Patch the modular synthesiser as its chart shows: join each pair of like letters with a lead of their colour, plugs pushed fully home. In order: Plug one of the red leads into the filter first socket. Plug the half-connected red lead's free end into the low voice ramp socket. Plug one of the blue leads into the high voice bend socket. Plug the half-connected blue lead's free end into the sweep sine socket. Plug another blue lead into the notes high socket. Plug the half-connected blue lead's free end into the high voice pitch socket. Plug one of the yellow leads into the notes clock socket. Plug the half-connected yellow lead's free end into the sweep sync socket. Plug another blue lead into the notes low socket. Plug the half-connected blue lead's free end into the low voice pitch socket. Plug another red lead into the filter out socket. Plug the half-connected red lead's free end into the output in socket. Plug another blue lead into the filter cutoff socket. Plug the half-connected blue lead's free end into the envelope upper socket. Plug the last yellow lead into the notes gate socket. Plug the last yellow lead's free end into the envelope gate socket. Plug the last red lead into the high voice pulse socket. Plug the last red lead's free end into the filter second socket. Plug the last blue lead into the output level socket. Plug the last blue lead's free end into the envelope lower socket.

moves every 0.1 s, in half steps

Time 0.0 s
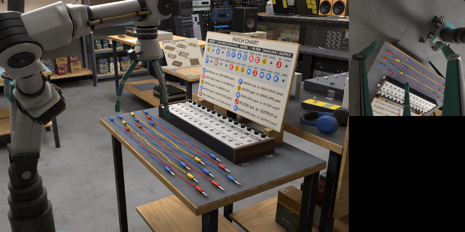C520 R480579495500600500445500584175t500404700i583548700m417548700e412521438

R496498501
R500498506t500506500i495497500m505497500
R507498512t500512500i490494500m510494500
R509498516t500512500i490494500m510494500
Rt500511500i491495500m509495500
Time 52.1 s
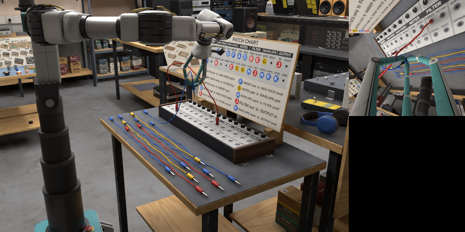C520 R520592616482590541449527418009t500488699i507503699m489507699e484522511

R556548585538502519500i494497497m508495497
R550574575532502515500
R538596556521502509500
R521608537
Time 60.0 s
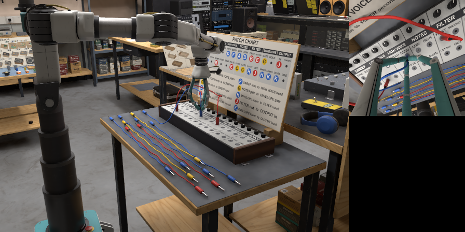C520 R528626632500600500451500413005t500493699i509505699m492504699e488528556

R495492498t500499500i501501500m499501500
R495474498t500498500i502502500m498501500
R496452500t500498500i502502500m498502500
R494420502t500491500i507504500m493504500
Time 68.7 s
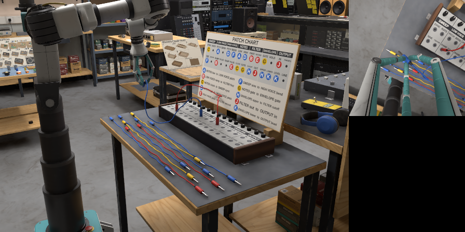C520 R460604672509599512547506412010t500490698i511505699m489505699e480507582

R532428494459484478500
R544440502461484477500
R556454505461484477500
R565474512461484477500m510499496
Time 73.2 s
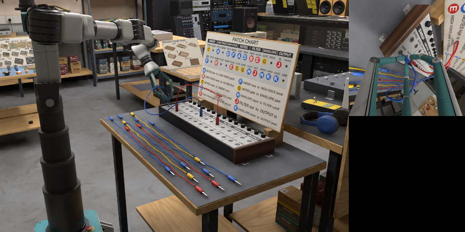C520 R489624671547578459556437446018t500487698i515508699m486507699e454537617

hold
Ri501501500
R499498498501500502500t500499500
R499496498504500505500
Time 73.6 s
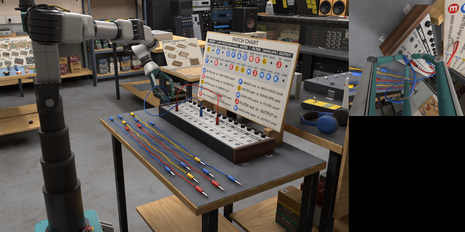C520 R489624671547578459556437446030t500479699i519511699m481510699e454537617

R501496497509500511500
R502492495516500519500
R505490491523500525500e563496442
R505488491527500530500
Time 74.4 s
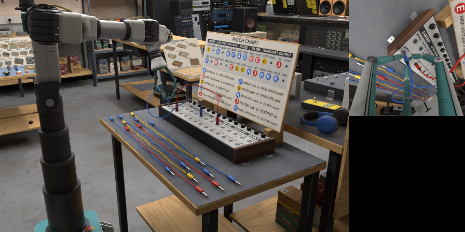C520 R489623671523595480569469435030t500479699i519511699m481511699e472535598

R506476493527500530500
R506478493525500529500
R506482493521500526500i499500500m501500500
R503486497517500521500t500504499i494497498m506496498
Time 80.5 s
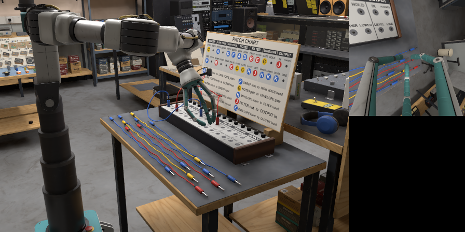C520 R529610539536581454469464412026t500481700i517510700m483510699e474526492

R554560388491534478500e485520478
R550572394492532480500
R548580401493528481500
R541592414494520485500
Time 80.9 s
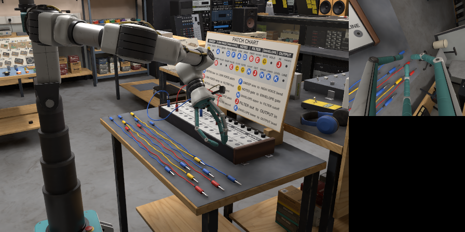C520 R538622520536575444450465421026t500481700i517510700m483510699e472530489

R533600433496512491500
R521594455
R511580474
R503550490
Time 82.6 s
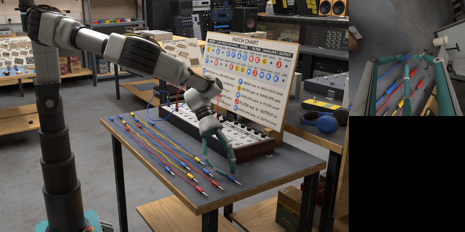C520 R544644511534573441445465424026t500481700i517510700m483510699e473541494

R502530495499502498500
hold
hold
Rt500501501i497498500m501498501
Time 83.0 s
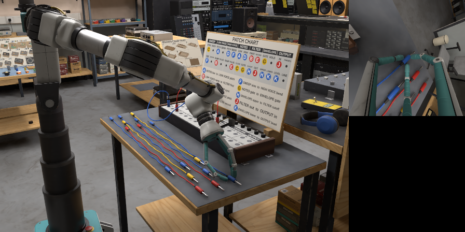C520 R544647510535573441443466425024t500483699i517510700m484511699e474542495

Rt500503501i495497500m503497501
Rt500503501m503497500
Rt500504500i495497500m504496500
R497502499t500500501i495497500m504496500
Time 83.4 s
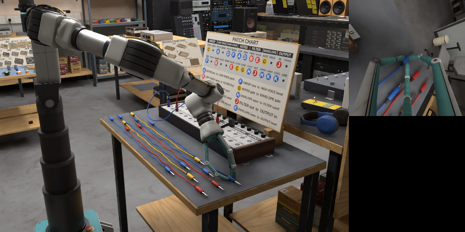C520 R544647510535573441443466425015t500487699i512507700m487509700e474543495

Rt500499500i495497500m500499500
Rt500501500i499499499m501497499
Rt500504498i494497497m506495497
Rt500504499
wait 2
R496498500t500506498i492495497m508493497
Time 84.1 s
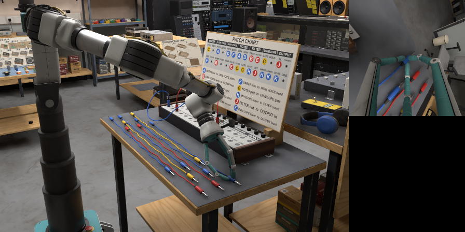C520 R544647510535573441443466425012t500488699i510505699m489508699e474543495

R497494499i491495497m509493497
R497488499
R496480501
R493464509i495498498m507494497
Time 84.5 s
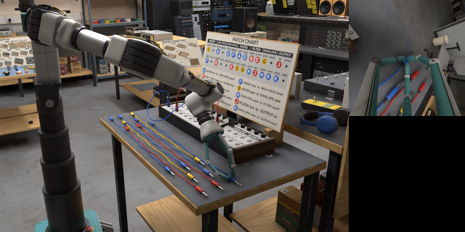C520 R544646510534573441444465425009t500488699i506503698m489508700e474542495

R488446518503500501500t500505498i499500500m506494497
R482420529507502501500e494464479
R476400538512506504500t500505499m506493497e492454475
R474386547524510505500
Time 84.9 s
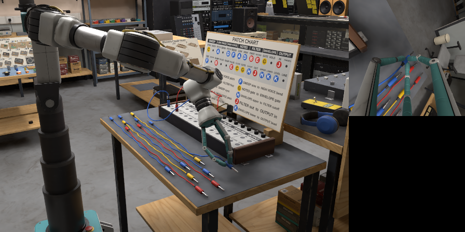C520 R542635514533575443443468424009t500488699i507504698m489508700e473537491

R473384550533516508500
R470388555541518510500t500506498i498499499m507492497
R471394561543518511500t500507497i497498499m508492496
R469400568543518511500m508491496
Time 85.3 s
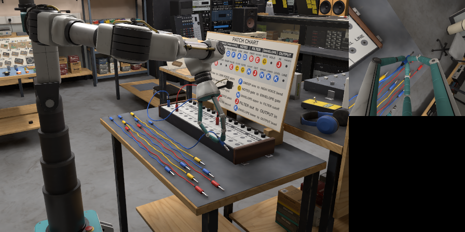C520 R536616525524589460437483424009t500489699i507504698m489508699e469529485

R468406576543518511500
R466414583545518510500
R466422587545518510500
R467432593545518510500
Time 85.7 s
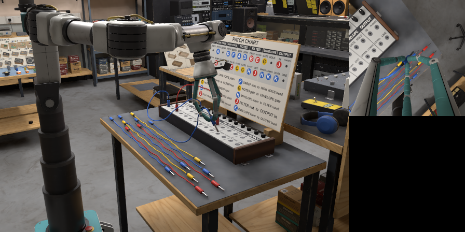C520 R531604538517596479431496428009t500488699i506503698m489508699e467526482

R469442599545518510500t500506499i499499500m506492497
R473452604545518510500t500505499i501500501m505493498e500498500
R476460607545518510500e504498505
R484468610545518510500m506493497
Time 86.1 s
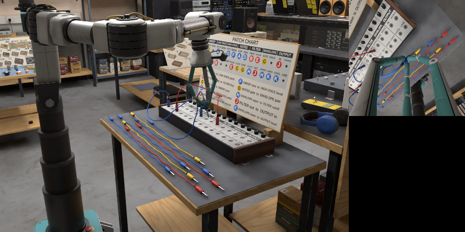C520 R526596559510599506422511438010t500488699i507504699m489507700e467525482

R491474611545518510500
R501478614545518510500
R507484614544518508500
R518490614544518508500
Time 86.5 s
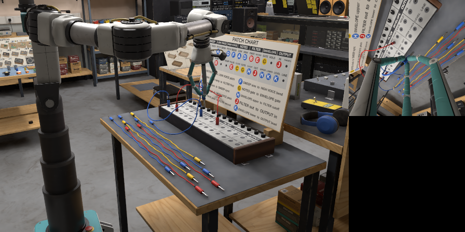C520 R526592577506596527416520449010t500488699i507504699m489507700e470528486

R523498611545518510500t500507498i499500500m507492497
R533508609545518510500m506492497
R538522605544518508500m507492497
R540546600537514507500i498498499
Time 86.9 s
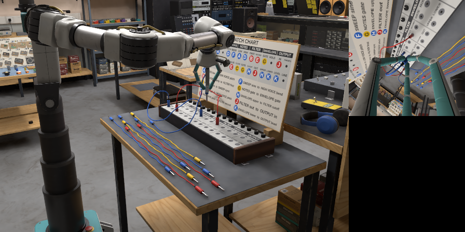C520 R533594599505585552410526465009t500488699i507504699m489507700e473534491

R539570590529510503500m508491496
R530594568518506501500
R517608543
R506602521t499507497i499499499
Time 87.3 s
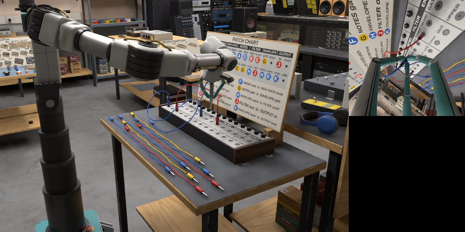C520 R538607610505580560408528471009t500488699i507503699m489507699e476544499

R499584509i499500500m507492497
R497552503t500505498m505493497
hold
Ri496498498m506495498
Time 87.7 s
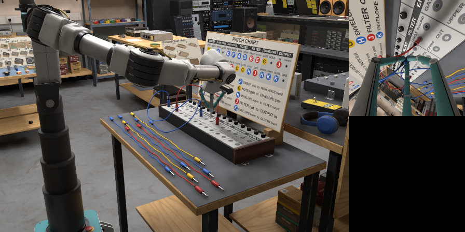C520 R538618611506580560408528471009t500488699i507504699m489507699e475549501

hold
hold
R500508500
R503518501
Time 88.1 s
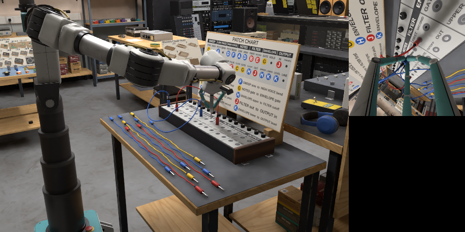C520 R538619611506580560408528471009t500488699i506503698m489508700e475549501

R503522501
R503520501
R498514501
R496512501
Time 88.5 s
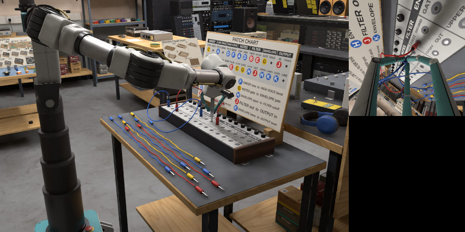C520 R539622611506580560408528471009t500488699i506503698m489508700e475551502

hold
hold
hold
hold
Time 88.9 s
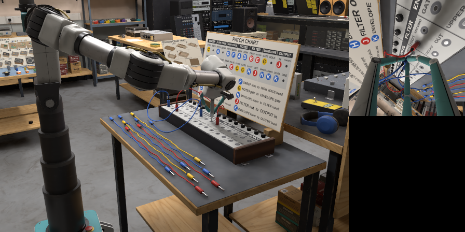C520 R539624611506580560408528471009t500488699i506503698m489508700e475552502

R498498501
R498502501
R498504501t500504499
R496504501t500501499i501501500m503497498
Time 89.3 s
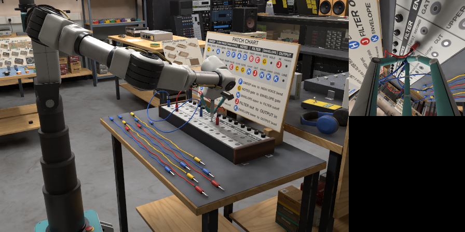C520 R539624611506580560408528471009t500488699i506503698m489508700e475552502

R496502501t500495500i508505501m497500499
Rt500491501i512507502m493503500
Rt500491501i511507502m492504501
Ri506504501
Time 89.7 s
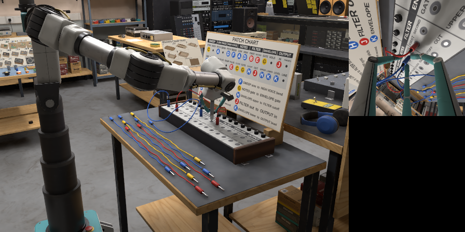C520 R539625611506580560408528471029t500478700i518510700m482511700e475552502

Rt500498500m498501500
hold
hold
R499496503496500500500
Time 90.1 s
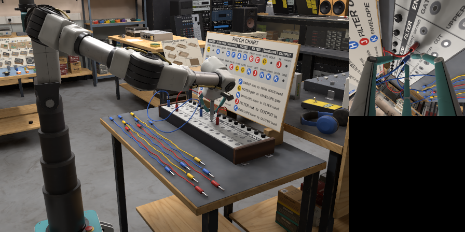C520 R539625611506580560408528471031t500478700i519511700m481511700e475552502

R498496505490500502500
R497494508481500501500e522472528
R496492510471500503500
R496488512465500503500
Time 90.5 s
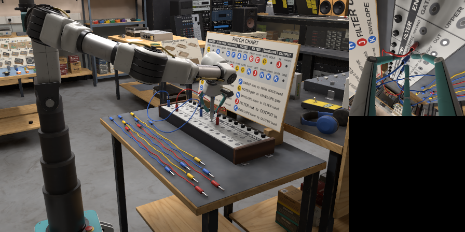C520 R539625611505586551408524468031t500478700i519511700m481511700e478549506

R495486515460500503500
R497482514458500504500
R497478514457500505500
R497476514457500505500
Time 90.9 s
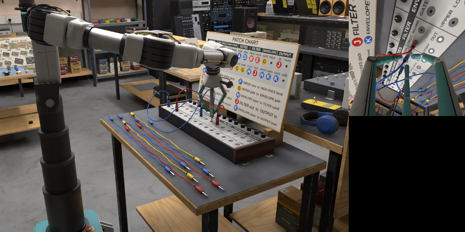C520 R538623612502595530408513464031t500478700i519511700m481511700e484541518

R497474514457500505500
R497474514460500503500
R496476512464500502500t500503500i498498500m502499500
R496480510470500501500t500504499i495497498m504497499
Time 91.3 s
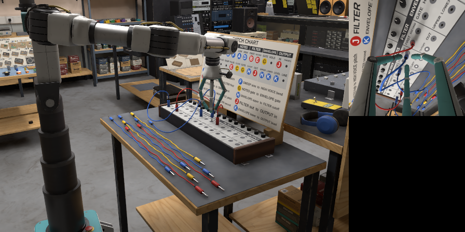C520 R538620613500600508408503462029t500479700i518510700m482510699e488535532

R497484508477502501500t500507498i490494497m509495497
R496490506t500501500i498499500m502499500
Ri503502501m498501501
R498496501
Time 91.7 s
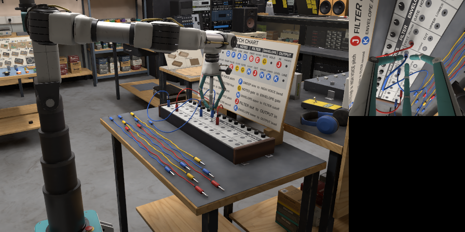C520 R538618613500600500407500463023t500482699i515509699m485509699e489532539

hold
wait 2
R502496499t500505500i496498500m504498500
R508496499
R508496499t500505500i496498500m504498500
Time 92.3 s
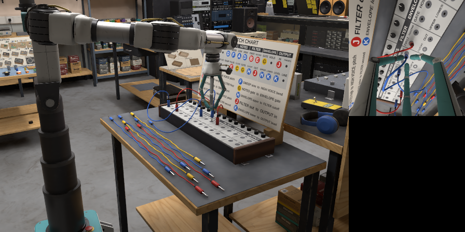C520 R539618613500600500407500463018t500485699i514508699m487508699e489532540

Rt500505500i496498500m504498500
R494498502i496498500m504498500
R489500504t500505500i496498500m504498500
R488510503t500505500i496497500m504498500
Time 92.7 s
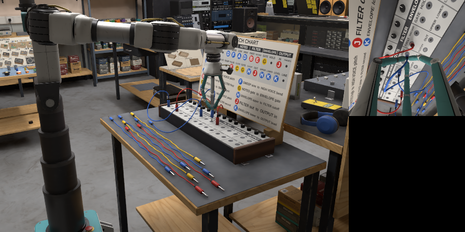C520 R539618613500600500407500463008t500491699i509506699m491505699e489532540

R493520503t500505500i496497500m504498500
R496530501t500499500i501499500m504498500
R496536501t500502499i498498499m501499499
R496540500t500506498i493495497m506496497
